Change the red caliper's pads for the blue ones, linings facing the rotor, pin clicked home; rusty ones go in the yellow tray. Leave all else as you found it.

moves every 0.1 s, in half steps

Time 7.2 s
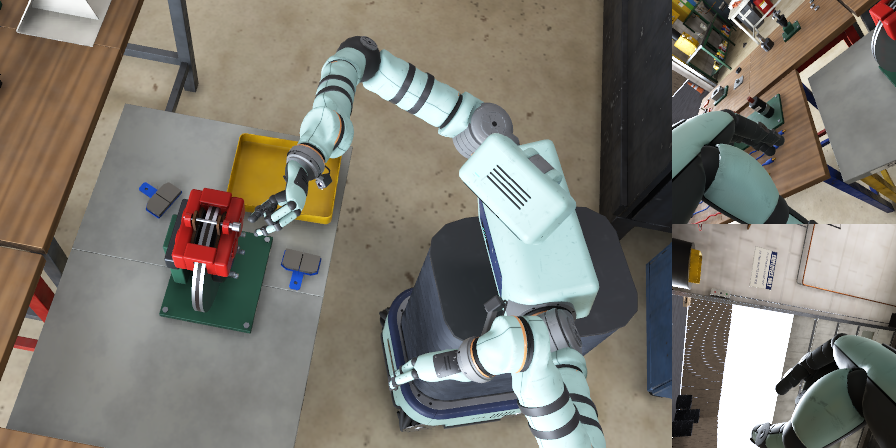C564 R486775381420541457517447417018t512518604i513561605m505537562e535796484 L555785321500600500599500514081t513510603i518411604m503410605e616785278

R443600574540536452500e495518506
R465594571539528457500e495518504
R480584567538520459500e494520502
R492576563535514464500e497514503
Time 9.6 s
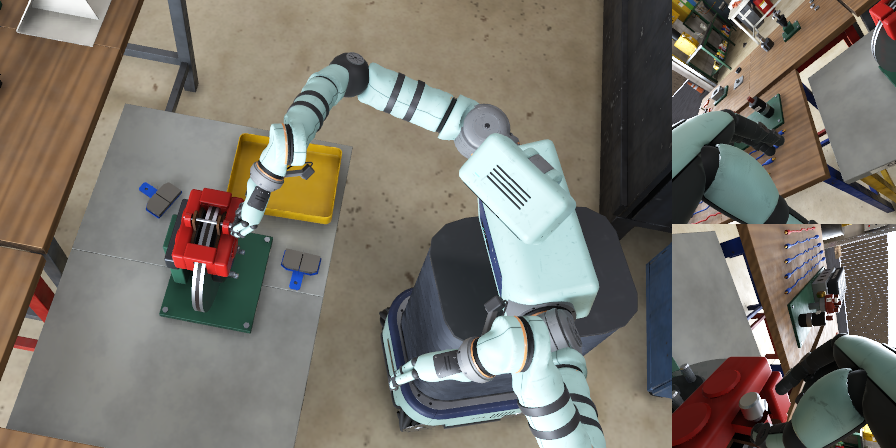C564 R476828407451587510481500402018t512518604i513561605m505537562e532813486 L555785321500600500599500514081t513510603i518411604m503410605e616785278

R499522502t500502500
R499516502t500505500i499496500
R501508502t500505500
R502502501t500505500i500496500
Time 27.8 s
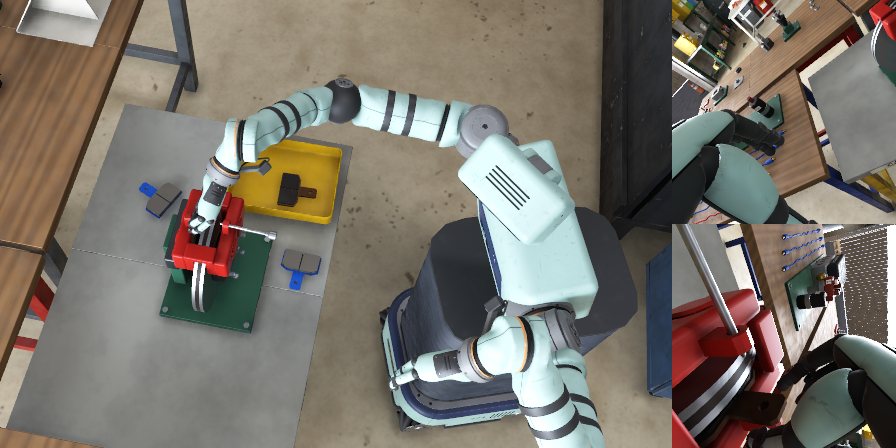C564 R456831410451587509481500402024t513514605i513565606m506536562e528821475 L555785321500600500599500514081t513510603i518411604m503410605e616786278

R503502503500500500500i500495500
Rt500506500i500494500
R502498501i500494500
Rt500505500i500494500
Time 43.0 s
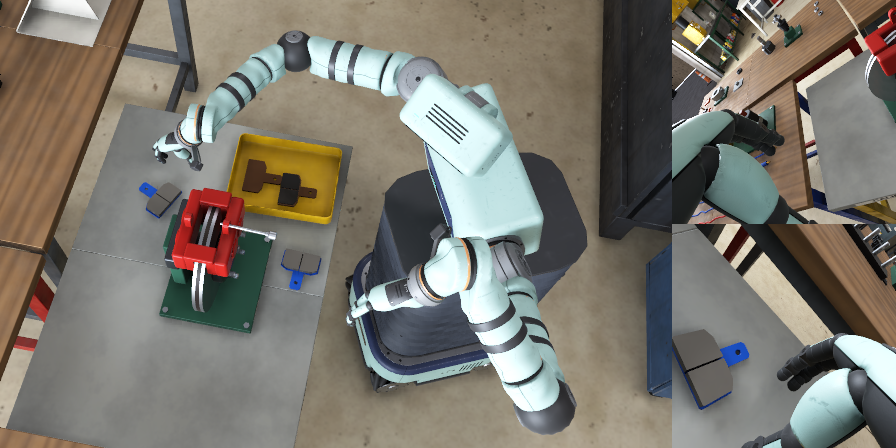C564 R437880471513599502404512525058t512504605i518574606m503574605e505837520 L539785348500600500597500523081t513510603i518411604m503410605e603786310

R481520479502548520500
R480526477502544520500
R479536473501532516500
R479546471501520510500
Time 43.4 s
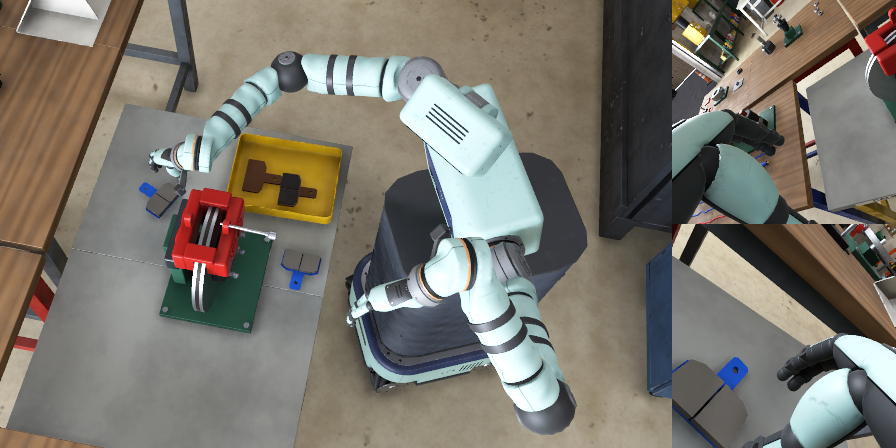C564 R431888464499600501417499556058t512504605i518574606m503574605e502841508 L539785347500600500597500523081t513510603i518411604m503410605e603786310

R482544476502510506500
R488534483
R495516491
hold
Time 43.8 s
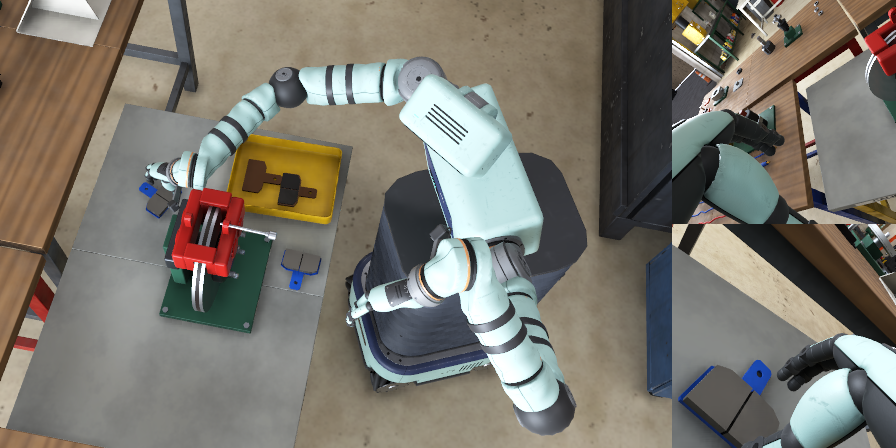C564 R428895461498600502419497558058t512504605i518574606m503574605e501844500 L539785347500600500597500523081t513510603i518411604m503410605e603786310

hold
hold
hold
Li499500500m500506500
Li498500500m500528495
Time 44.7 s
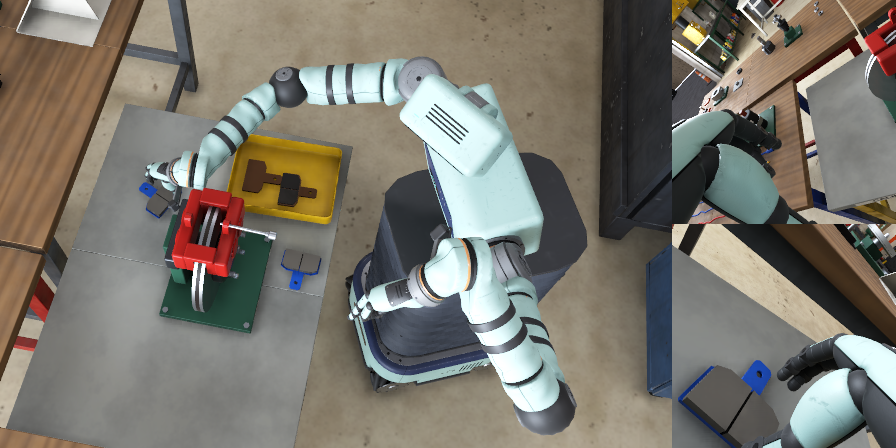C564 R428895461498600502419497558058t512504605i518574606m503574605e501844500 L539785347500600500597500523061t513510603i513412604m505462570e603786310

hold
Lm500501495
R502500501 Lm500500496
R502508499498498501500
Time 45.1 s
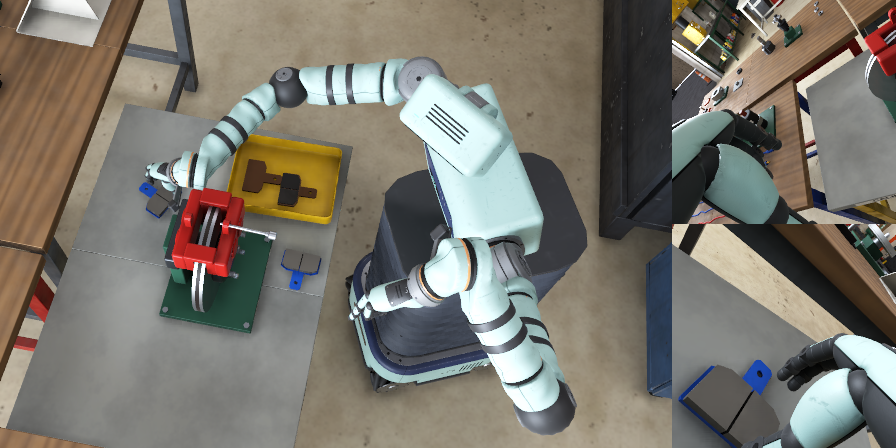C564 R428895461497600502418497558058t512504605i518574606m503574605e501845500 L539785347500600500597500523060t513511603i513412604m505463563e603786310

R501518498
R499524496
R499524498
R502520499
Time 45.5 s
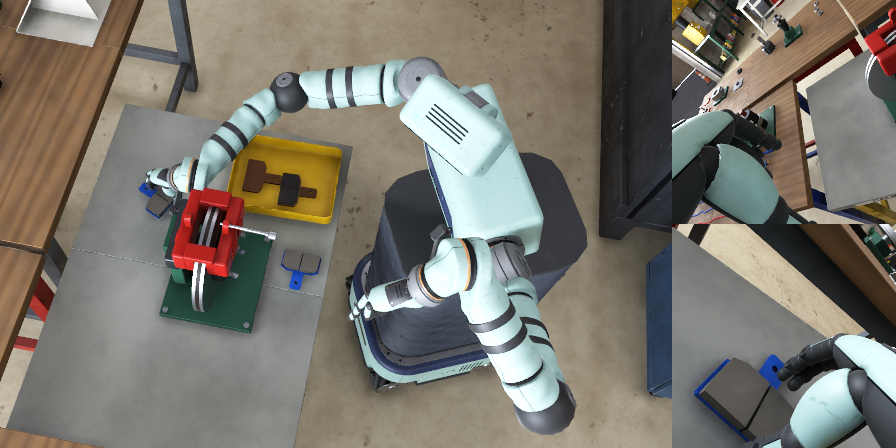C564 R427901460498600501418497557058t512504605i518574606m503574605e502847499 L539785347500600500597500523060t513511603i513412604m505463563e603786310

R502516501i500499500m500497500
R502512501t500502500i500497500m500495500
R502506501i500496500m500495500
Rm500495500
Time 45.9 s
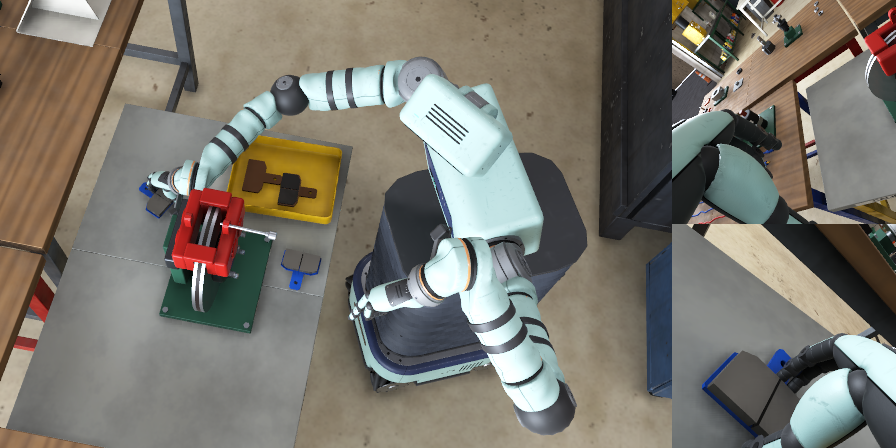C564 R427904460497600501418497557053t513505605i518571606m503570605e502848498 L539785347500600500597500523060t513511603i513412604m505463563e603786310

R502498501t500502500i500496500m500495500
Ri500496500m500501500
Rt500503500i500496500m500501500
Ri500499500
Ri500500499
Rt500503500i500501500
hold
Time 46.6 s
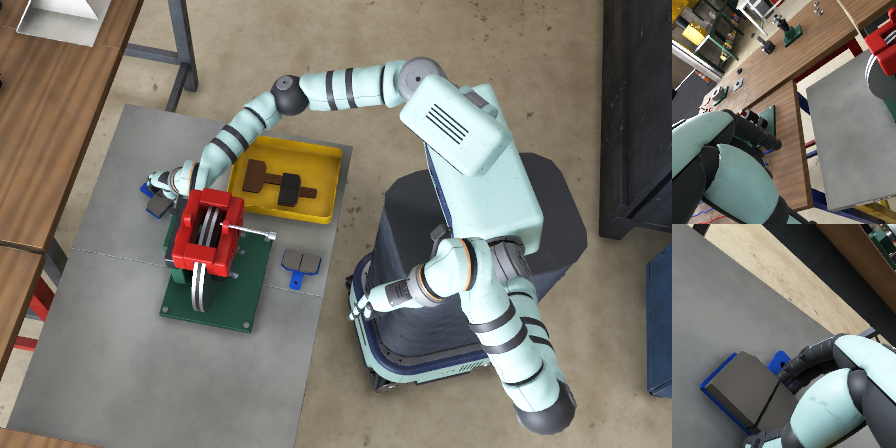C564 R427904460497600501418497557047t513509605i518569605m503569605e502848498 L539785347500600500597500523060t513511603i513412604m505463563e603786310

Rt500504499
hold
Rt500504500
R502496501t500505500i500497500m500498500
R502492501t501515498i500490499m500494499
R501488504t502524494i499483497m500491498
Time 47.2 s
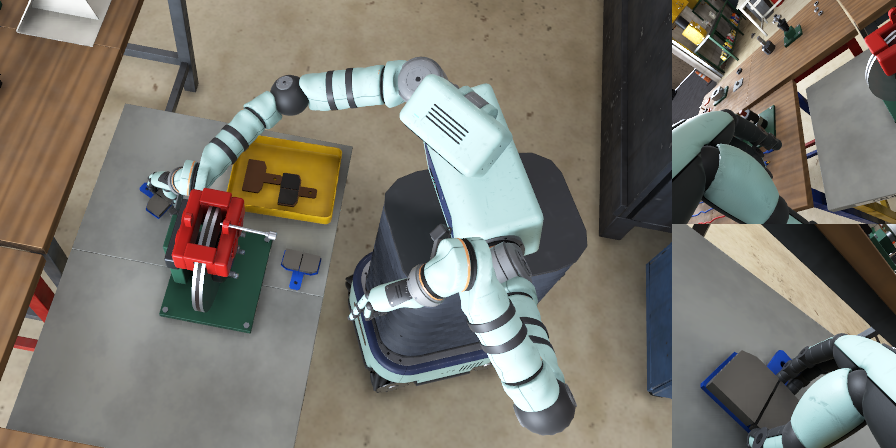C564 R427903460497600501418497557042t513514605i518568606m503568605e502848498 L539785347500600500597500523060t513511603i513412604m505463563e603786310

R502482506t502525493i499482497m500491498
R503470511t502527492i499481496m500489498
R506456521i500480496
R507440531
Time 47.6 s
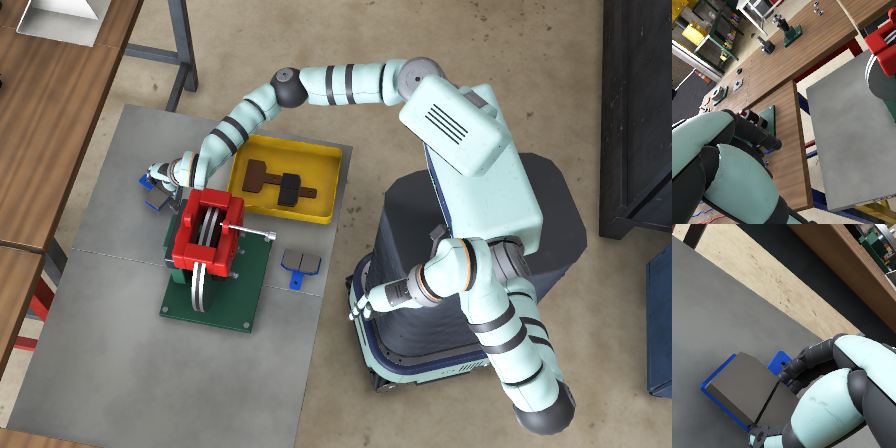C564 R428897463497600501418497557040t513515604i518567605m503567605e502846502 L539785347500600500597500523060t513511603i513412604m505463563e603786310

R507430538501498502500e501468544
R512422538500494508500e504466555
R520414538500492515500e511468564
R526402536501488523500e520464571
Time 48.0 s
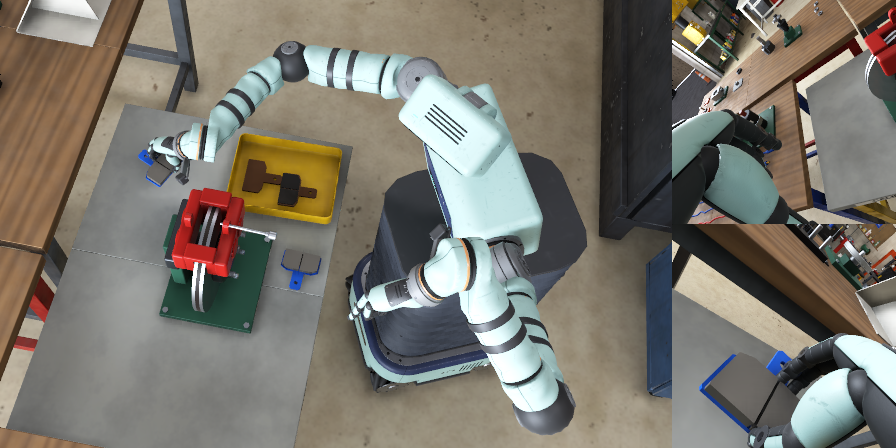C564 R430879471489599501416490553040t513515604i518567605m503567605e503839514 L538785347500600501597500523060t513511603i513412604m505463563e603786310

R531390532500484527500e524458572
R535384521500484529500e525458563
R537384505500484529500e521460548
R539384490500484529500e517462535
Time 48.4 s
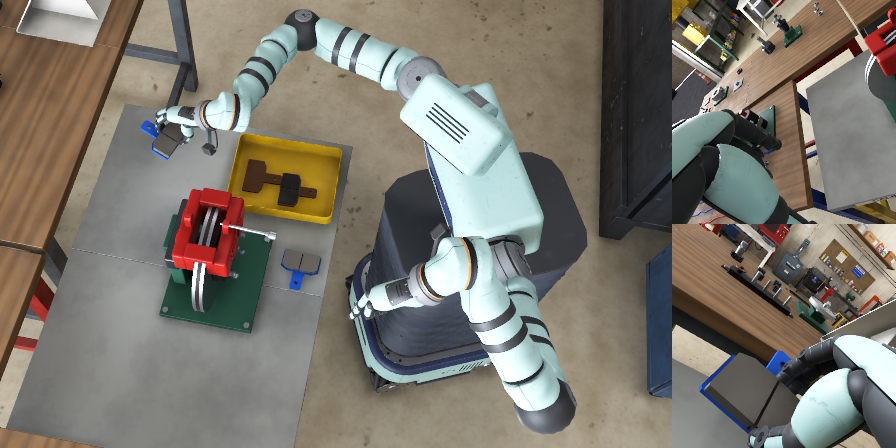C564 R437855474467594498414471542040t512514604i518567605m503567605e509830529 L539785348500600500597500523060t513511603i513412604m505463563e603786310

R541386477500484529500e511464522
R541390464500484529500e504468507
R542394454501484531500e496474495
R544398445500484529500e488480483
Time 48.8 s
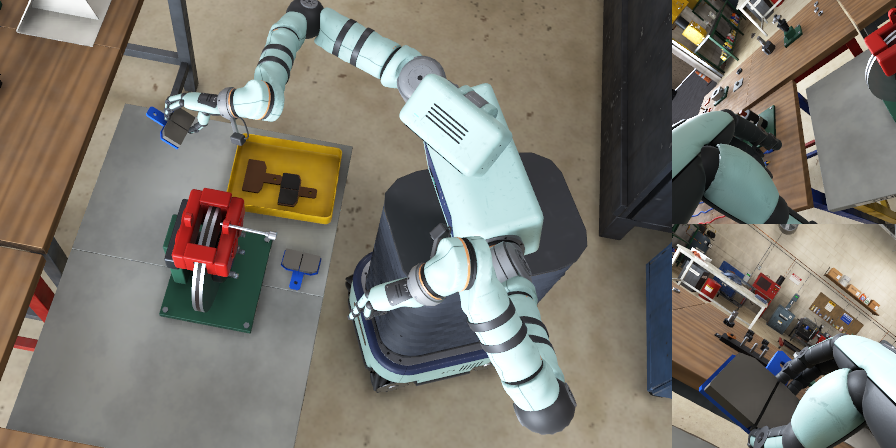C564 R445832466447584494419451531040t512514604i518567605m503567605e510822532 L539785348500600500597500523060t513511603i513412604m505463563e603785310

R545408436500484527500e483482472
R545414428500484529500e478482461
R545420422500484529500e475486451
R548430417500484527500e472490442
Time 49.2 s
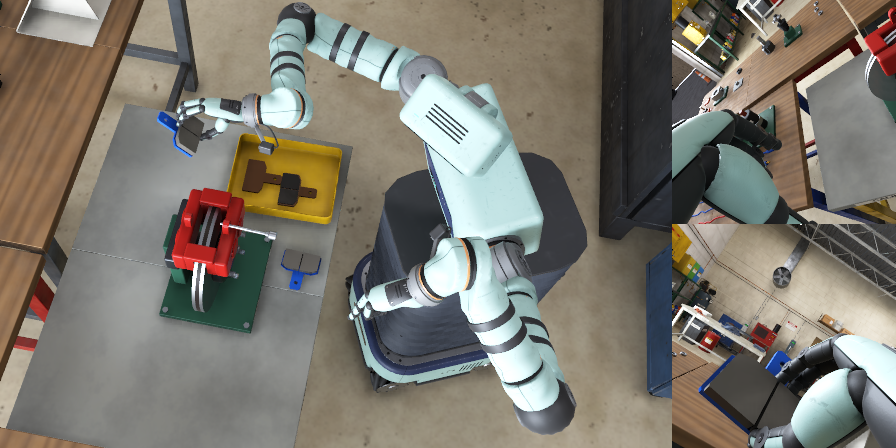C564 R453815451433573488426436523040t512514604i518566605m503566605e506819524 L539785348500600500597500523060t513511603i513412604m505463563e603786310

R549436412500484529500e472490435 L502494501t500498501i500503501
R549448408500484529500e474494428 L495488504498506499500t500492501i500509501
R548454404499484530500e477494423 L485478507494514500500t500488501i500512501e476488505
R549466399499484530500e482496420 L474468512490522501500t500488501i500510500e461484510
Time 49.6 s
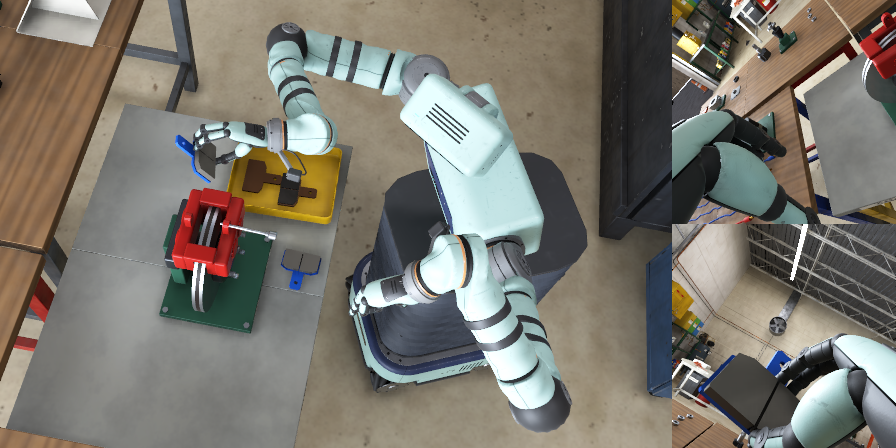C564 R464802428419555478442420514040t512514604i518566605m503566605e500816507 L536782348500600497599500516047t513503604i513424607m505463563e601784311

R548480398500484529500e486498419 L465460515487528500500e450478515
R548494398500482529500e492498419 L455456518485536498500t500495499i500506499
R550508397500482529500e495502422 L448458520481542499500t500497498i500508499
R549522399500482529500t504528492i499483496m500491498e500508423 L446468521482544501500t500493499i500504500
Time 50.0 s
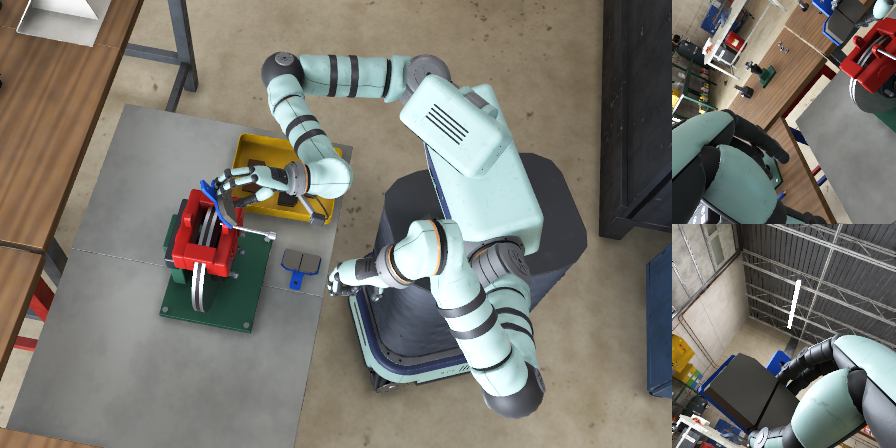C564 R473801406413538469458410508040t512514604i518566605m503566605e498817489 L526774350500599487600499491036t513495605i513431605m505463563e589779315

R548536402500482527500e505512425 L446484521482546503500t500495500
R545552407500484527500e509518426 L446508521483546505500t500489500i500512499m500500499
R541564414499484525500e512524429 L448530520483546507500t500499500i500502500m499500500
R537576422501484523500e516532435 L449556518484544509500t500495499i500505499m499500500
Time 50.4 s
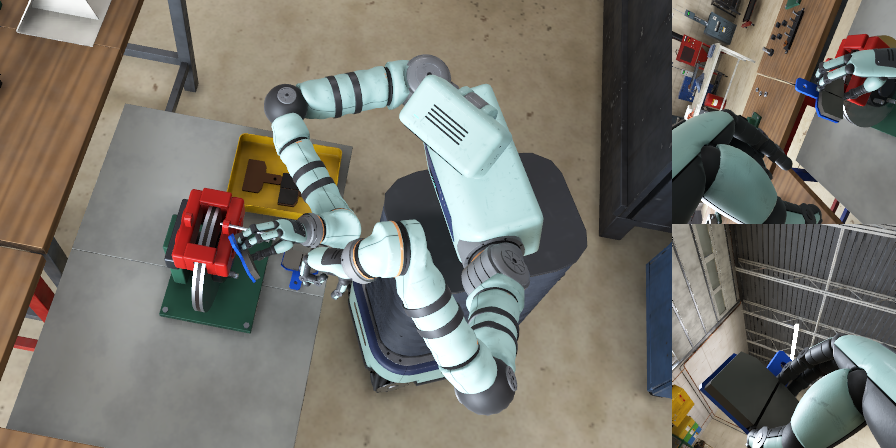C564 R484814382411518457479402504040t513513604i517566605m503566605e500821472 L512778354489596474589498454024t513487605i513437605m505463562e579780317

R535584431501486523500e519540438 L449576519485544511500t500501500i500496500m500500501
R533592438501488523500e524546441 L453590518487540512500
R531594445500488521500e526562448 L458598515490536514500
R528584454501488516500e528568460 L464598513490534514500
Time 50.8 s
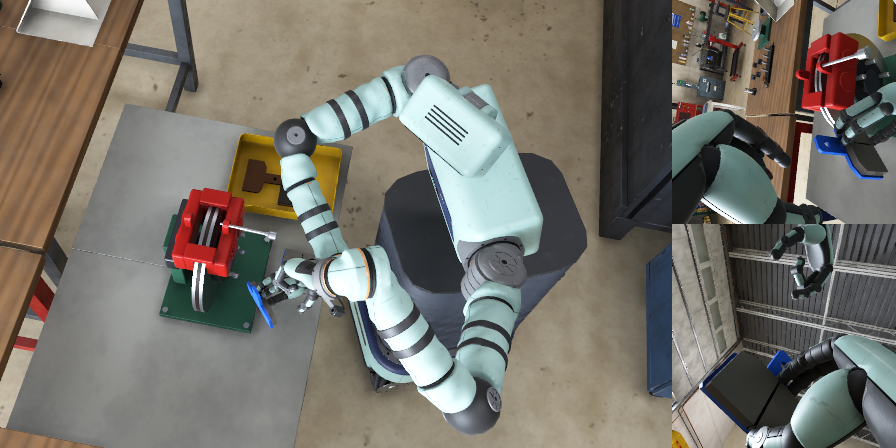C564 R491835368414503449495400502040t513513604i517566605m503566605e505832458 L501799357472591471571500430026t513487605i513435605m505463563e576792312

R523574464500490515500e529568470 L467596514491530511500
R515554474501494510500e525550478 L472584513493526511500m500500499
R510534484502496506500e518528484 L478570511494522508500
R506514494e510510491 L484548509497514505500
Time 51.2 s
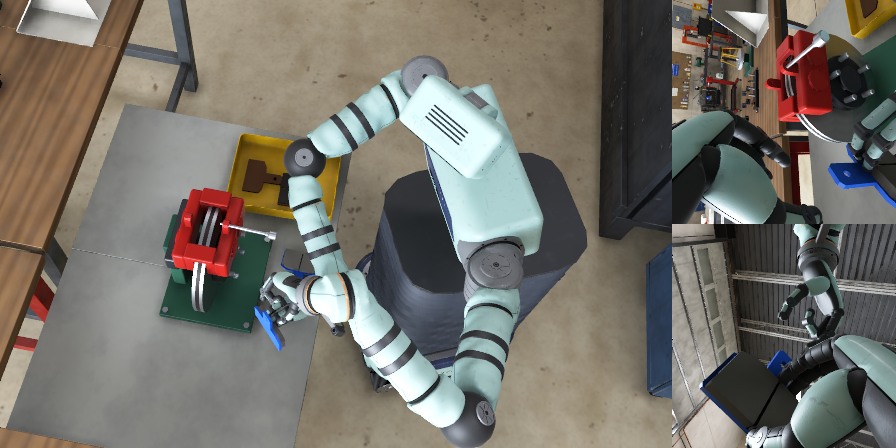C564 R494846362416497445503400502040t513513604i517566605m503566605e511843453 L494817359460587472557500418026t513488605i513435605m505463562e576801308

R502502501500498500500e503502495 L490530507499510504500t500499500
R501496504 L497516505499506502500
Rt501528492m501492498
hold
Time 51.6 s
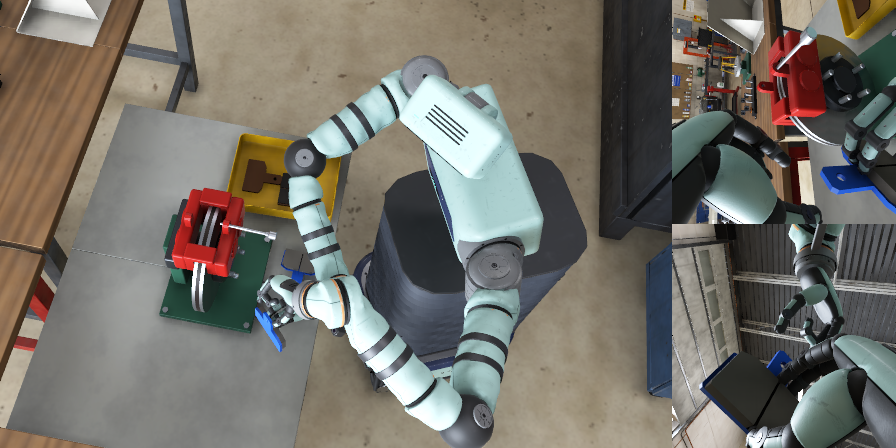C564 R494846362417497445502400502040t513513604i517566605m503566605e511843453 L493820359458587473554500416026t513487605i513435605m505463562e576804307

hold
hold
hold
R501496504 L504492505
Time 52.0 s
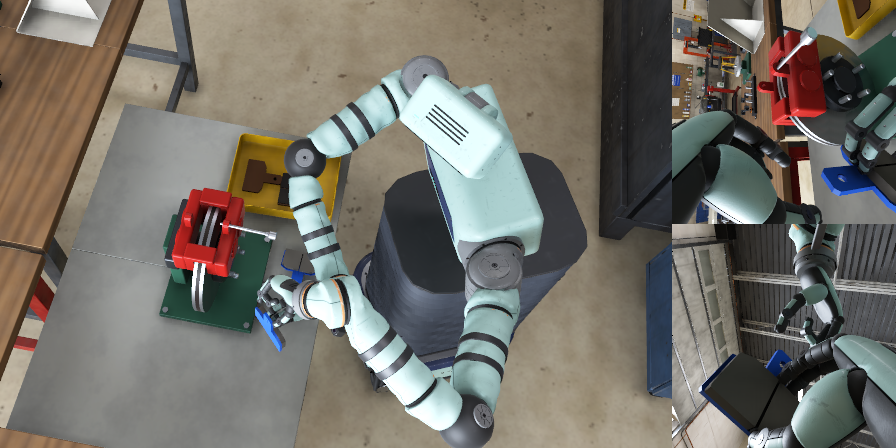C564 R494846362417497445502400502040t511513604i517566605m504566605e511843453 L493820359458587473555500416025t513487605i513435605m505463562e576804307

hold
R501494504
R501494504
R501496504t504529492i500484497
hold
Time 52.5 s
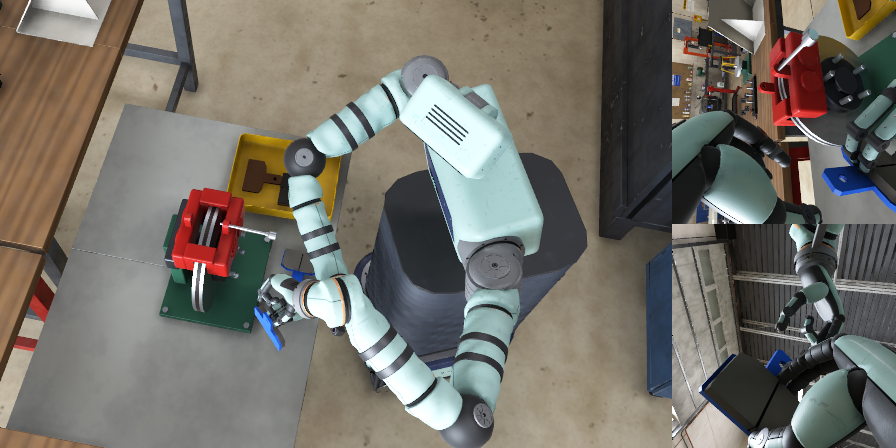C564 R494846362417497445502400502040t512513604i518566605m504566605e510843453 L493819359458587473555500416025t513487605i513435605m505463562e576804307

L503506503
L502522501499500502500
L502530499
L502530501501500502500
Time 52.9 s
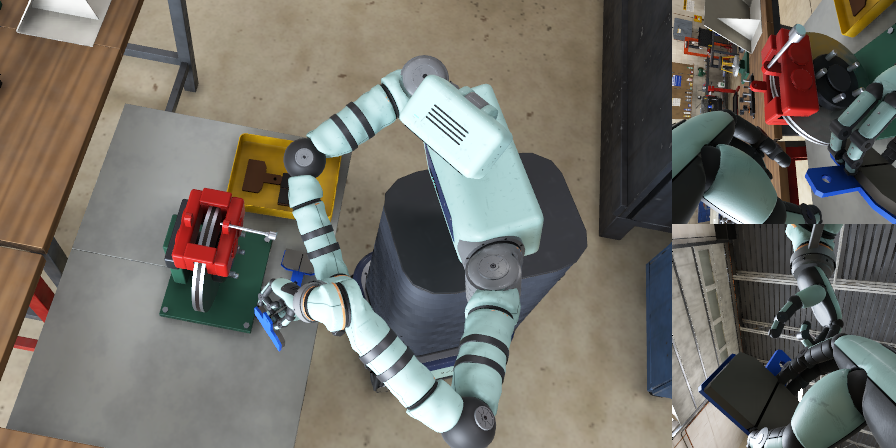C564 R494846362417497445502400502040t512513604i518566605m504566605e510843453 L493825359457586472555500416025t513487605i513435605m505463562e577805307

L502528501501500502500
L503524503t500499500
L501518504t500495500i500505500
L501510504
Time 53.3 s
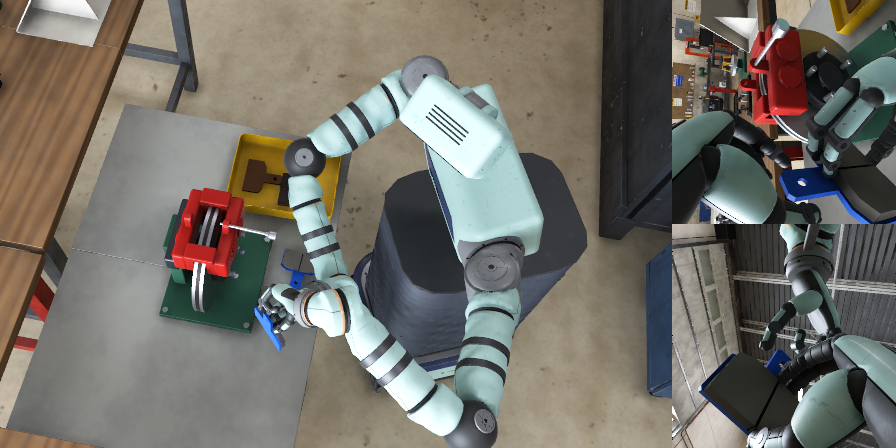C564 R494846362417497445502400502040t512513604i518566605m504566605e510843453 L493830359457586473555501416022t513485605i513437605m505463562e578807306

L501504504t500495500
Lt500495500i500504500
Lt500495500i500504500
Lt500495500i500504500
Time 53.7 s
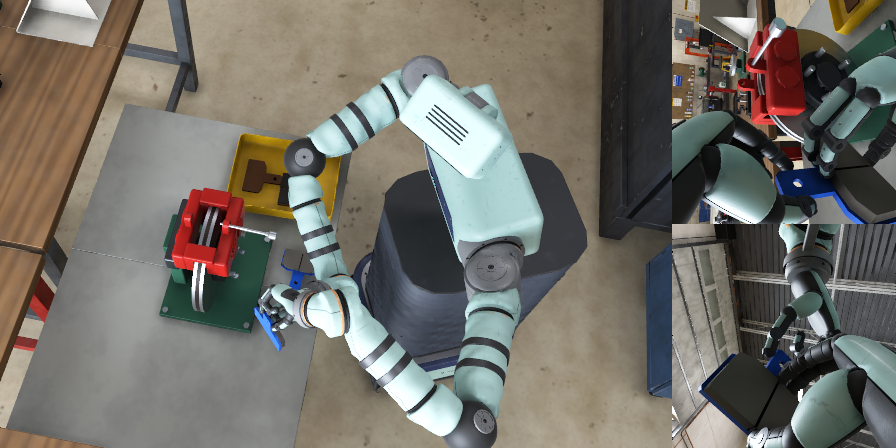C564 R494846362417497445502400502040t512513604i518566605m504566605e510843453 L493831359457586473555501416014t513479605i513442605m505463562e578808306

Lt500495500i500504500
Rt505529492 Lt500500499i500502500
Lt500492498i500507499
Lt501485495i502514496m500500497
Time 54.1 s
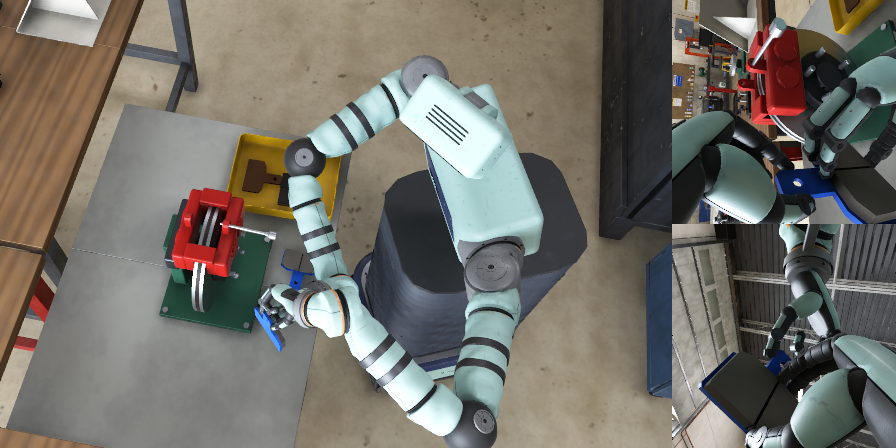C564 R494846362417497445502400502040t514513604i518566605m504566605e510843453 L493831359457586473555501416012t513478604i513443605m505463562e578808306

Lt502479493i503519493
hold
Rt502528492 Li502519493m500500497
Rt501514498i500493499m500496499
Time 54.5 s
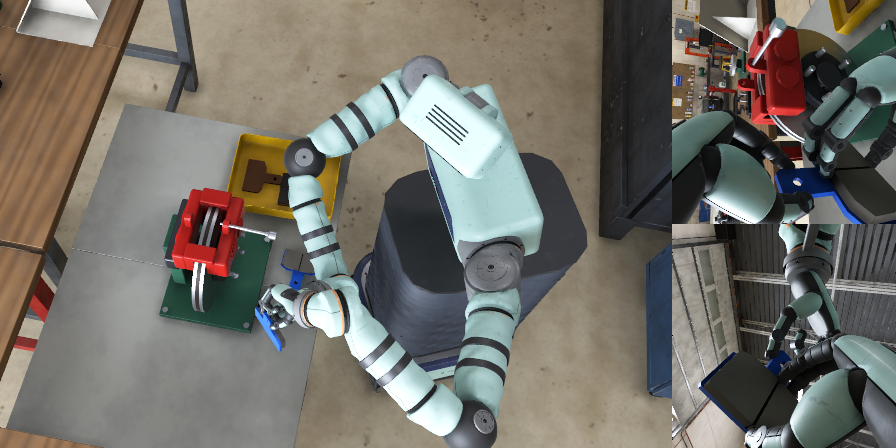C564 R494846362417497445502400502040t514513604i518566605m504566605e510843453 L493831359457586473555501416010t513476604i513444605m505463558e578808306

Rt500499500i500501500m500500501 Lm500500497
Rm500501500
Rt500499500i500502500m500502500 Lm500500498
Rt501499500i500502500m500503500
Rt501498500i500503500m500504500 Lm500500498
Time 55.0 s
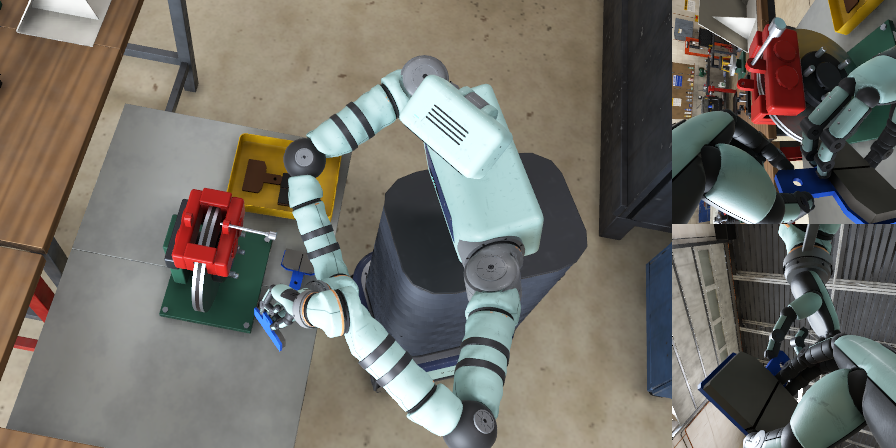C564 R494846362417497445502400502046t514510605i518568605m504568605e510843453 L493831359457586473555501416010t513477604i512444605m505463555e578808306

Rt500494500i500504500m500505500
Rt499496500m500503500
Rt499498500 Lt500480494m500499499
Rt499501500
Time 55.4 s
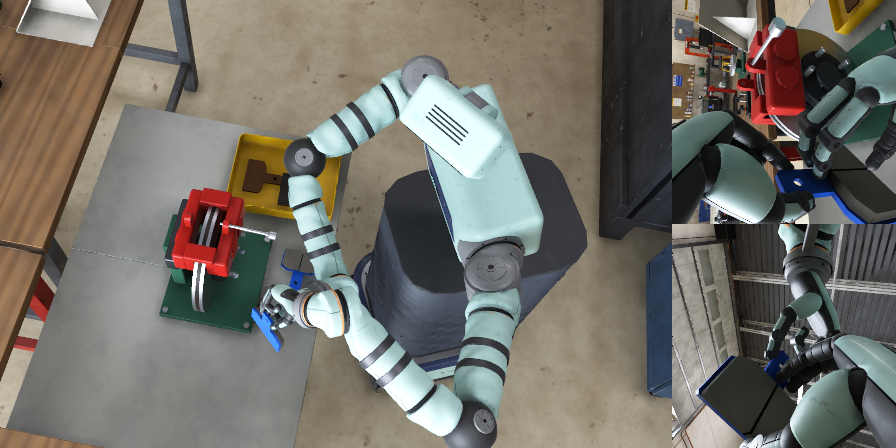C564 R494846362417497445502400502054t513506605i518572605m504572605e510843453 L493831359457586473555501416011t514477604i512444605m505463554e578808306

R511496507 L501484504501502502500
R524498516 L497470505500506506500
R535498525 L490452509500512508500
R543498533t500499500m500501500 L483436513502518512500
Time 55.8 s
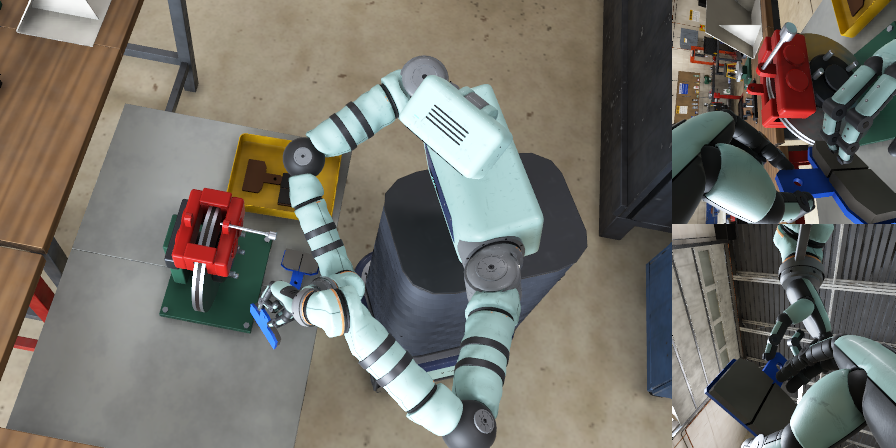C564 R498846365417497445502400501053t513507605i518572605m504572605e510845455 L491826360452584475550503414011t513477605i512444605m505462553e577807306

R541504538508504493500t500497500i500503500m500503500e493510519 L477426522504524513500
R531510539522508483500e488502522 L471426530508526512500
R520514538530512476500t500498500e487502527 L465436542509528510500e446500523
R509518537536514473500e491504526 L460450554510530505500
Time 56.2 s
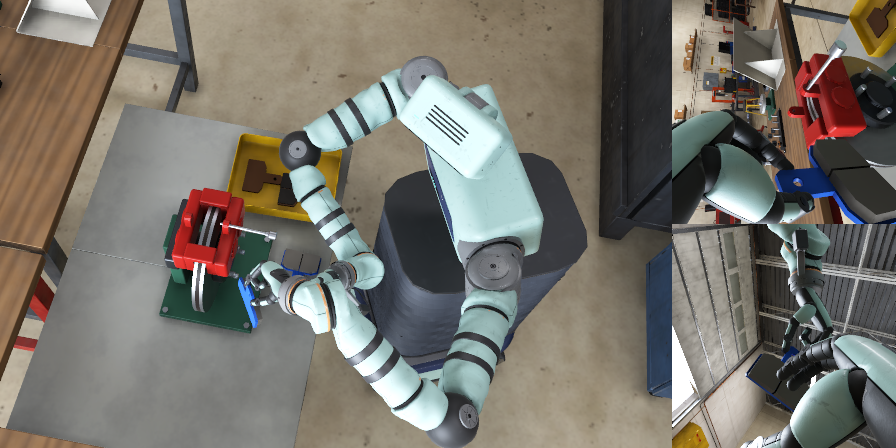C564 R504849372415511449493401490058t513504605i518574605m504574605e508847460 L485813365443581488535510407011t513477605i512444605m505462553e569807309

R507518536537512472500 L457464563511528503500
R507518536537510472500 L456476568513528500500
R505520536537508470500 L456486570512528498500
R505522536536506468500e493506525 L455492572511526497500
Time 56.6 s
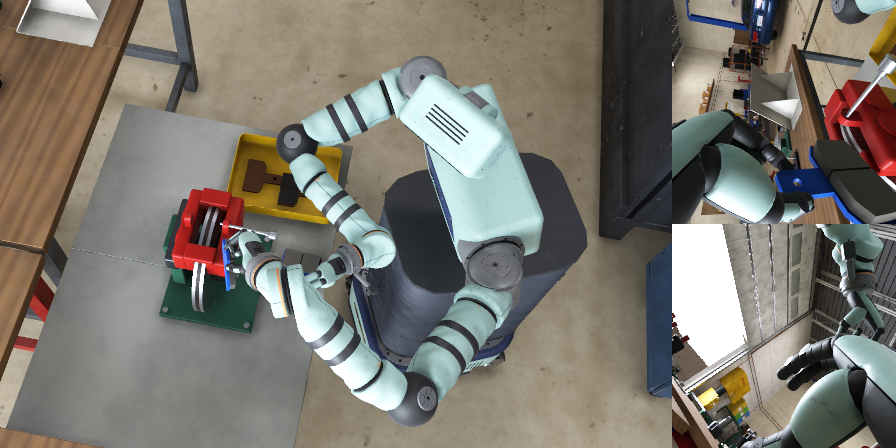C564 R506856381418546466468414461058t513504605i518575605m504575605e506849466 L473806381443581511510520403011t513477605i512444605m505462553e552809319

R503522539536502468500 L457498573511526495500
R504522541536498468500 L460504575511526495500
R504526541536494466500 L461506570509524495500
R504528541534490467500e483484541 L461506566509522495500
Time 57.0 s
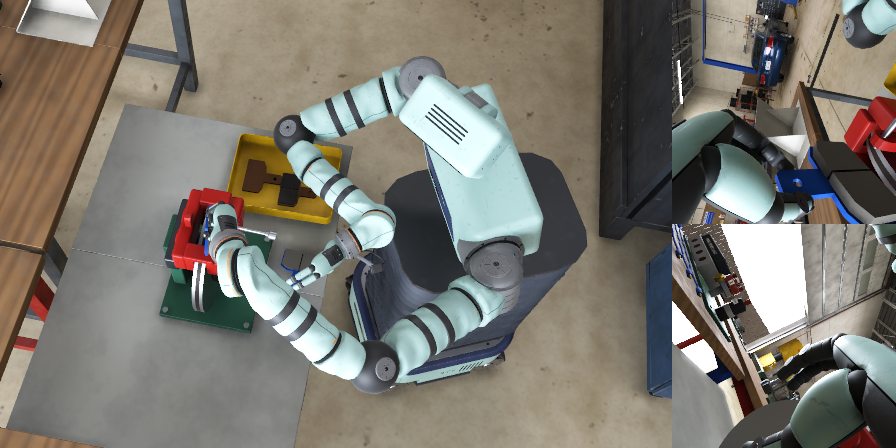C564 R507863390433572482450439439058t513504605i518575605m504575605e504850473 L464808397451582528492528404011t513477605i512444605m505462553e538811334

R503528545531486465500e480470550 L471504555508518498500
R504528547531484465500 L481502541506514498500
R504530547527480465500 L492498523504508499500
R504532549523476464500 L500496508
